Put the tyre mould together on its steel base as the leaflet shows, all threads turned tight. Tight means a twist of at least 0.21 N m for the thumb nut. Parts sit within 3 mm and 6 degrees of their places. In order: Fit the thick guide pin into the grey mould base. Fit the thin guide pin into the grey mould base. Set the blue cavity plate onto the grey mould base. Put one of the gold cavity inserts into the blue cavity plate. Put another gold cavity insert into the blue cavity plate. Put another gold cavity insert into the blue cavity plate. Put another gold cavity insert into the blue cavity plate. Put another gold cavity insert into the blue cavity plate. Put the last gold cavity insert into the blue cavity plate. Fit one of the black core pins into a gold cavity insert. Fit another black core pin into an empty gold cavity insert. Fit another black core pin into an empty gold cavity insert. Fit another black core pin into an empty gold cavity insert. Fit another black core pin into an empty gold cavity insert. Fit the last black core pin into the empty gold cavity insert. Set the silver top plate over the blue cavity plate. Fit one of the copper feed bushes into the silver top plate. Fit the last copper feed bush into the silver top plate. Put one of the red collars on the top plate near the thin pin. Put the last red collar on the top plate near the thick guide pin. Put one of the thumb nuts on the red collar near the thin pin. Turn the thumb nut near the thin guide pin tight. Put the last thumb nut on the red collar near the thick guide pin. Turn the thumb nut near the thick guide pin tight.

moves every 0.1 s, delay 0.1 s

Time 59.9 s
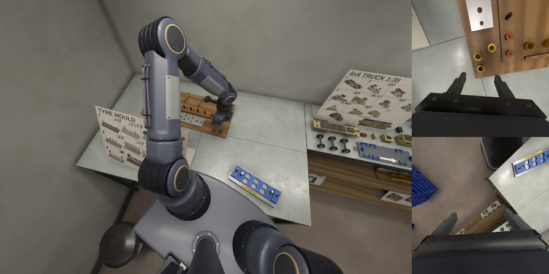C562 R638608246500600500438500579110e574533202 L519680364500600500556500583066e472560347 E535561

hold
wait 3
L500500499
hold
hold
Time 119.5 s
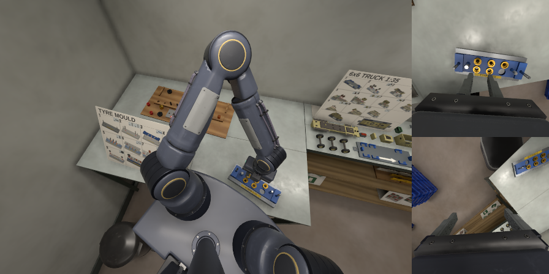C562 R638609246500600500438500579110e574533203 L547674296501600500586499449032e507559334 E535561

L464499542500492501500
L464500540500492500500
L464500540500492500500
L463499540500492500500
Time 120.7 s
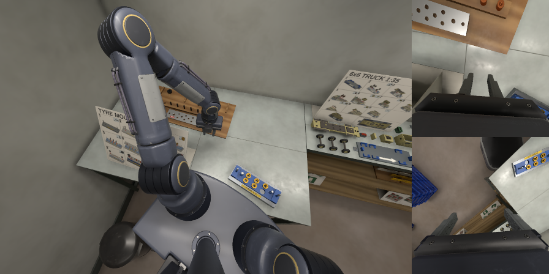C562 R638609246500600500438500579110e575533202 L500673349500600500599500486032e454552338 E535561

L461500536500490500500
L460499536501490500500
L459499535501490500500
L459500535500490501500
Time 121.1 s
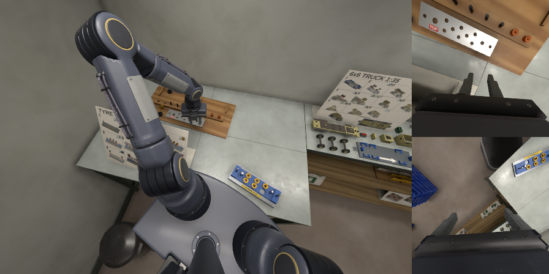C562 R638609246500600500438500579110e575533202 L483673365501600500600499501032e444554335 E535561

L458500534500491501500
L459500532500491500500
L457499532501491500500
L457499532501492500500
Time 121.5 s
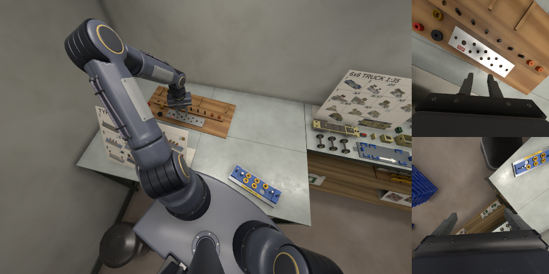C562 R638609246500600500438500579110e575533202 L466673380501600499599500516032e437557335 E535561

L457500532500492500500
L457501531500492500500
L457501532501493501500
L459504530501494501500
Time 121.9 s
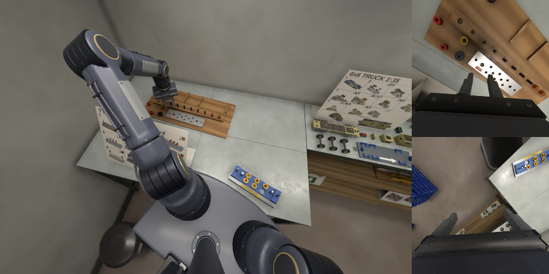C562 R638609246500600500438500579110e575533202 L447674395501600499596499528032e431564338 E535561

L463510527500496500500
L472515520500498500500
L485516511
L495511503
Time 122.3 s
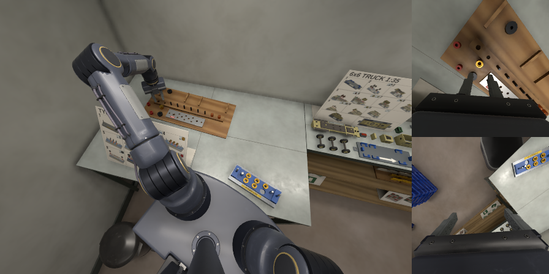C562 R638609246500600500438500579110e575533202 L431678406501600499594499534032e427575342 E535561

hold
hold
hold
hold
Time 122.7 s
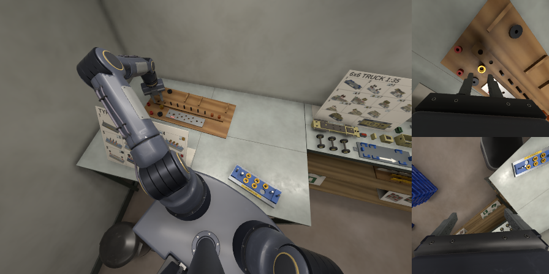C562 R638609246500600500438500579110e575533202 L430681407500600499594500534032e426577344 E535561

hold
L502499498
hold
hold
hold
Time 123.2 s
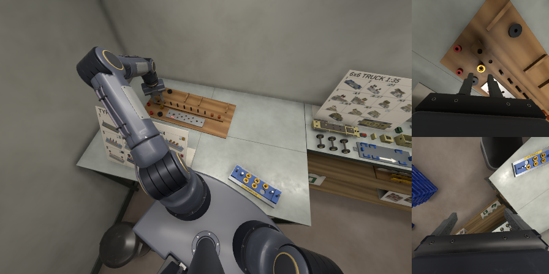C562 R638609246500600500438500579110e575533202 L430681407500600500594500534032e426577344 E535561

L501506500
L502515500501499500500
L502524500
L501528499
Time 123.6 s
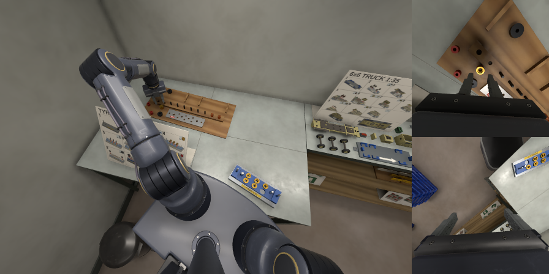C562 R638609246500600500438500579110e575533202 L431686408500600500594500535032e426579345 E535561

L500522499
L500513499
L500506499
hold
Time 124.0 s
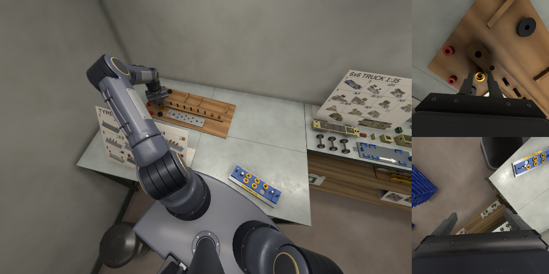C562 R638609246500600500438500579110e575533202 L431694408500600500594500535032e426585347 E535561

hold
hold
L500499499500500500467
hold
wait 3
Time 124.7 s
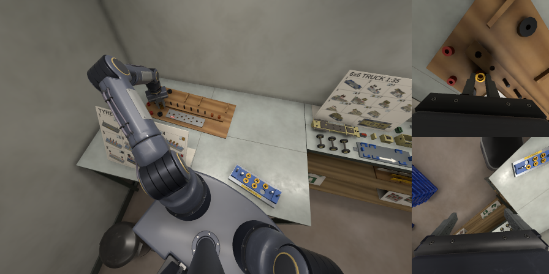C562 R638609246500600500438500579110e575533202 L431695408500600500594500535023e426585348 E535561

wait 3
L500491499
L501481499
L504467497
L509456493
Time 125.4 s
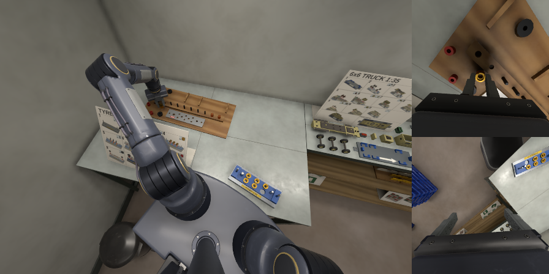C562 R638609246500600500438500579110e575533202 L431691408500600500594500535022e427583347 E535561

L517454486500502500500
L526461478500504500500e506465481
L535475472500506500500e508471484
L542487468499508500500e511476488
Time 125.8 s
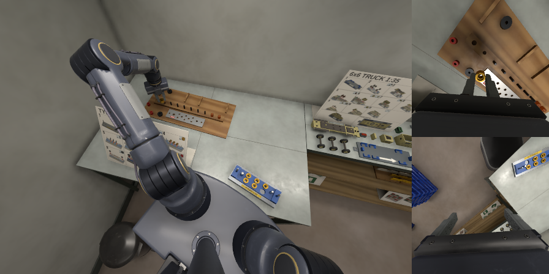C562 R638609246500600500438500579110e575533202 L438674402500600501595500532022e429568340 E535561

L544496466499509500500
L543499466500510500500
L544499464500510500500
L543499465500510500500
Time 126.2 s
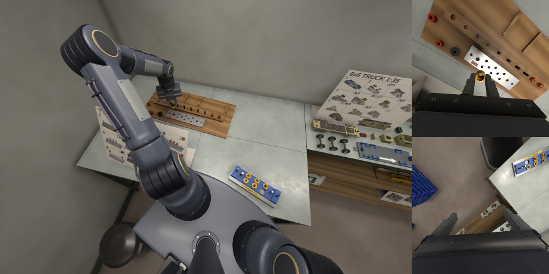C562 R638609246500600500438500579110e575533202 L457671388500600500598500519022e434559335 E535561

L543499465500511499500
L542499465500512499500
L542500464499512500500
L543500463499512500500
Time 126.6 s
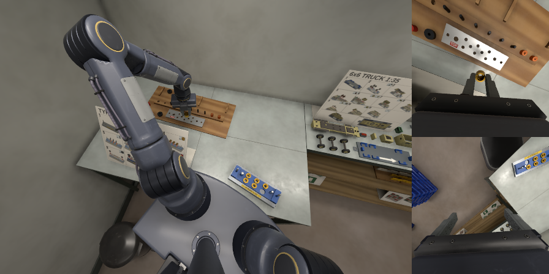C562 R638609246500600500438500579110e575533202 L476670373500600501600500502022e441554334 E535561

L542499463500512500500
L541499463500512500500
L541499462500512499500
L540499462500512499500
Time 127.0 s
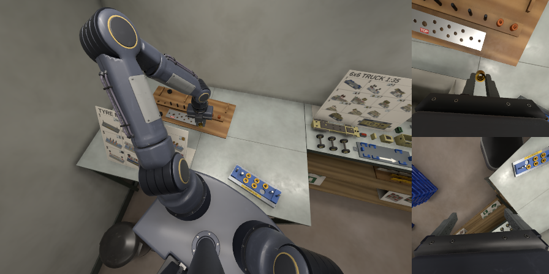C562 R638609246500600500438500579110e575533202 L494670357499600500599501484022e450551336 E535561

L539500462500513500500
L540500461499513500500e529506512
L539499460499512500500e531507511
L539499459500512500500
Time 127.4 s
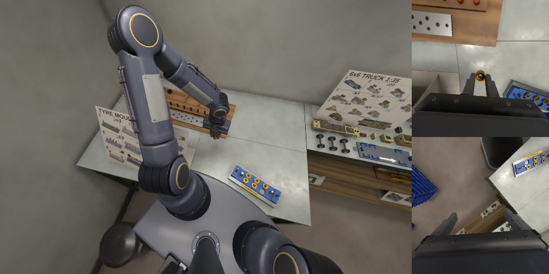C562 R638609246500600500438500579110e574533202 L512671341500600500594501465022e461552339 E535561

L538500459500512500500
L538500458500512499500
L537499458500512499500
L535499458500511500500
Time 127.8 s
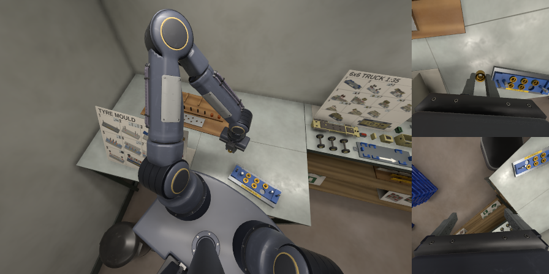C562 R638609246500600500438500579110e574533202 L529671322499600500586501449022e479555342 E535561

L535500457499510500500
L536500457499510499500
L535499457500510499500
L534501458500509500500
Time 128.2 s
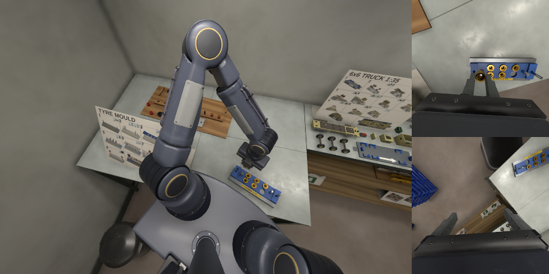C562 R638609246500600500438500579110e574533202 L545671304500600500576500435022e499559338 E535561

L533507460500508500500
L531515463500507499500
L523526472500504499500e539525485
L514534482
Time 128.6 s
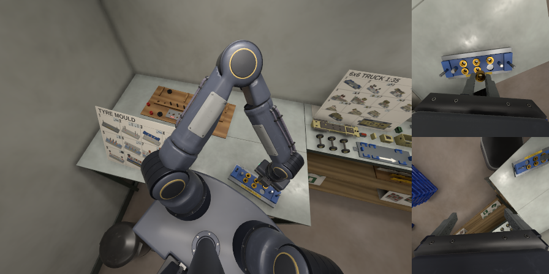C562 R638609246500600500438500579110e574533203 L559674287499600501568501426022e519565330 E535561

L506531492
L501521498
L498510500
hold
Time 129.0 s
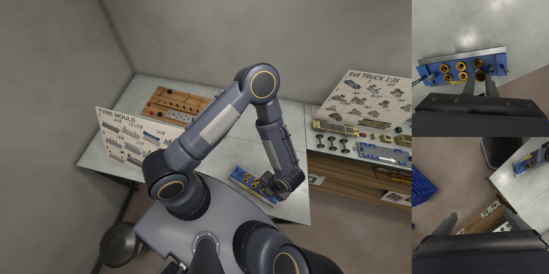C562 R637609246500600500438500579110e574533203 L563687282500600500567500426022e529574326 E535561

hold
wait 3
L498500501
hold
hold
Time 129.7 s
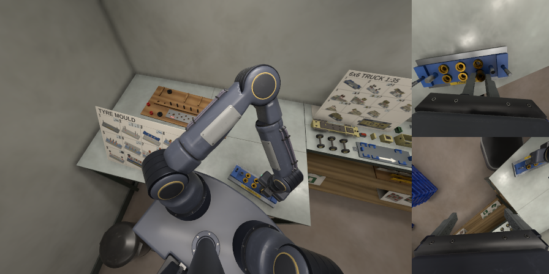C562 R637609246500600500438500579110e574533203 L563688282500600500567500426022e529575326 E535561

L498499500
hold
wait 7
L499501499
L499503499
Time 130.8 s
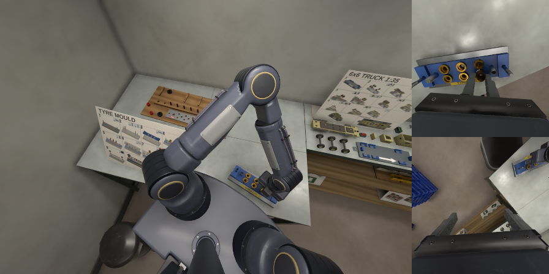C562 R638609246500600500438500579110e574533203 L563688282500600500567500426022e529575327 E535561

L499503499
L499502500
L499501500
L499501500
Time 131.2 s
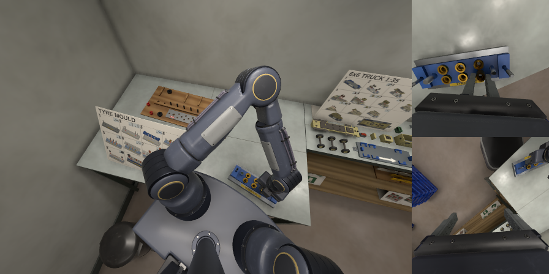C562 R637609246500600500438500579110e574533203 L563689282500600500567500426022e530575326 E535561

hold
L498500499
L498501499
L499503500
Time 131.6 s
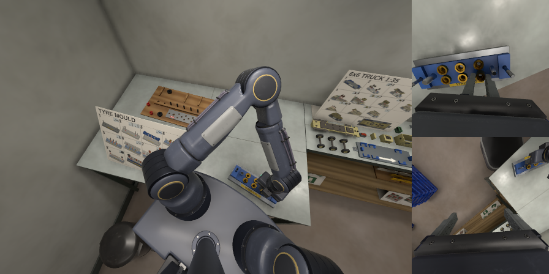C562 R637609246500600500438500579110e574533203 L563690282500600500567500426022e530576326 E535561

L499505500
L499505500
L499503500
hold
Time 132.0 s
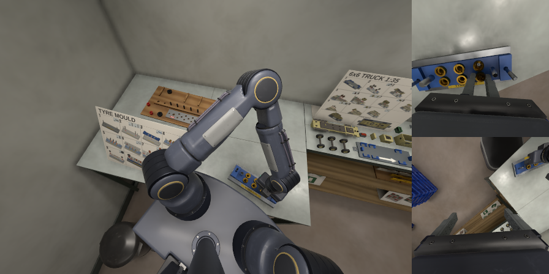C562 R637609246500600500438500579110e574533203 L563692282500600500567500426022e531577326 E535561

L499499500
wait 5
L499500500500500500510
L499500500500500500508
hold
hold
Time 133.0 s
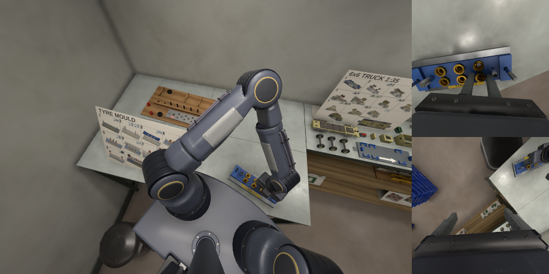C562 R638609246500600500438500579110e574533203 L563692282500600500567500426032e531577326 E535561

L499495499
L499488499
L498477501
L496466504
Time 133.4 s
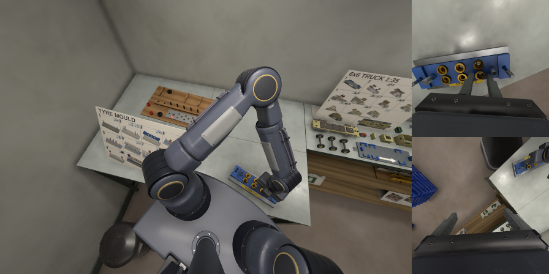C562 R637609246500600500438500579110e574533203 L563689282500600500567500426030e530576326 E535561

L491463513499498500500
L483469526499495500500
L476481537500491500500
L473491543500487500500
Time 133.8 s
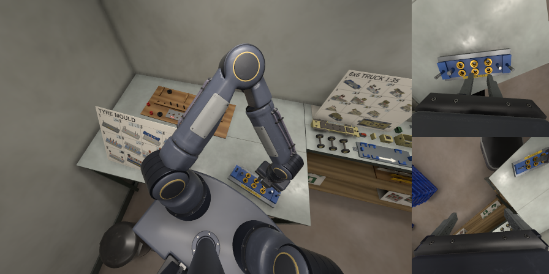C562 R637609246500600500438500579110e574533203 L558675290500600500571500429030e518566331 E535561

L472497546500483500500
L471499547500481500500
L472499544500482500500
L474499542501482500500
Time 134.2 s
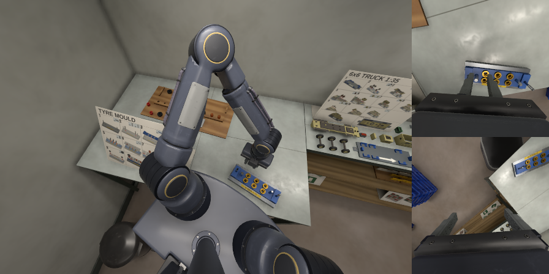C562 R638609246500600500438500579110e574533203 L547673310501600499586499450030e501560339 E535561

L474500541501481501500e466497510
L476500539500481501500e468498509
L476500540500481500500
L476499539500481500500
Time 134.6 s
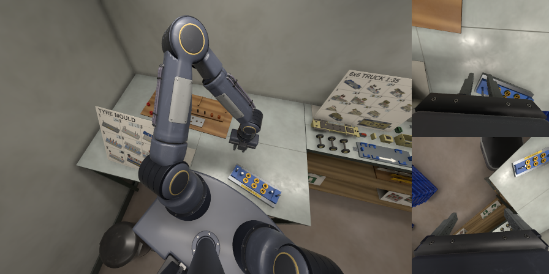C562 R638609246500600500438500579110e574533202 L536673328500600500597500476030e486558343 E535561

L475499539500481500500
L476500538501481500500
L477500538501481500500
L476500539500481500500
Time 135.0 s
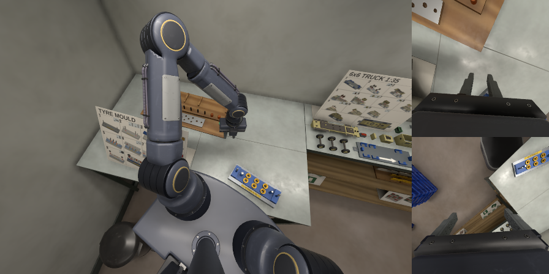C562 R638609246500600500438500579110e574533202 L526673345500600500600500505030e474557344 E535561

L475499541500481500500
L475499541500481500500
L475499541500482500500
L473500544501481501500
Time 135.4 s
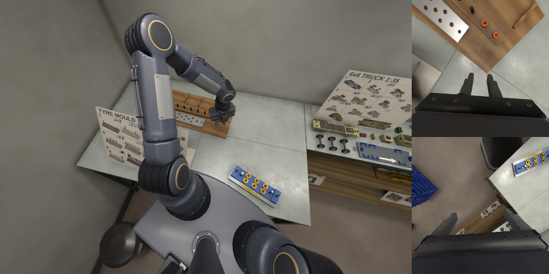C562 R638609246500600500438500579110e574533202 L516673363500600499594500533030e465558345 E535561

L472501545501482501500
L471501547500482500500
L474506544500485500500
L476514539501489500500
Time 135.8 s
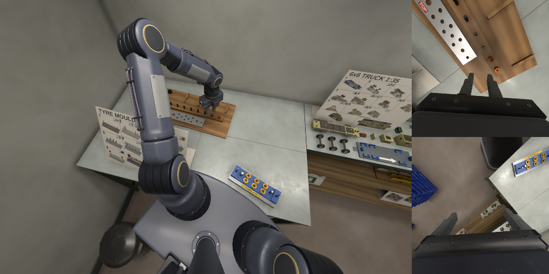C562 R638609246500600500438500579110e575533202 L504674384500600499582500558030e459561347 E535561

L483523527501494500500
L489530516
L496530506
L499526501
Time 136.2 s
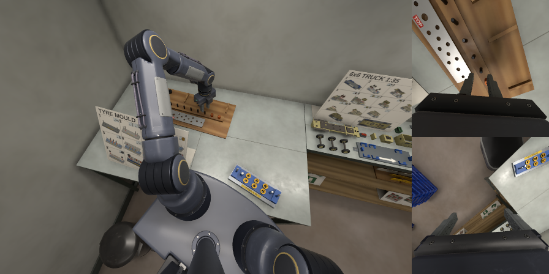C562 R638609246500600500438500579110e575533202 L497685394500600499577500564030e458571353 E535561

L500519499
L500512499
L500506499
hold
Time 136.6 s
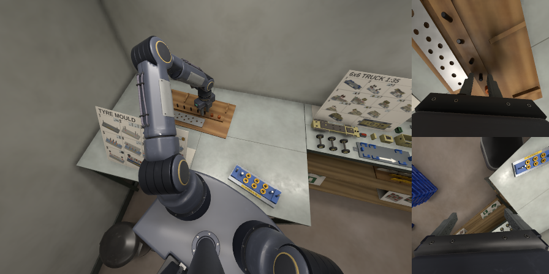C562 R638609246500600500438500579110e574533202 L497693394500600500577500564030e459577356 E535561

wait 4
L500499499
hold
hold
hold
L500500499500500500470
hold
hold
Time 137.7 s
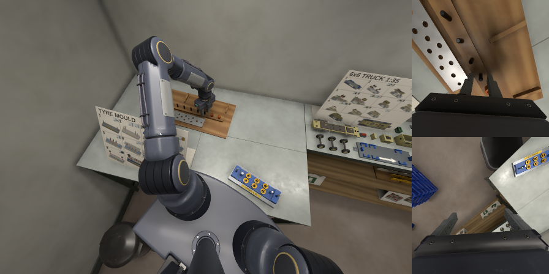C562 R638609246500600500438500579110e575533202 L498693394500600500577500564030e459577356 E535561

hold
hold
hold
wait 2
L499491499
